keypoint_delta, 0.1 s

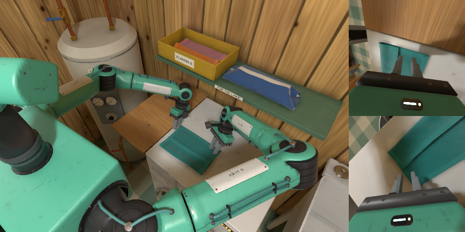R 165 826 512, -30 92 -24, -38 11 92, 24. L -12 840 669, -21 94 -27, 62 34 71, 24. Base. Camera 899, -2 75 66, 100 3 0

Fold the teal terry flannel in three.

R498496501506504505517507508 L500497499507501509506506508 B500500500
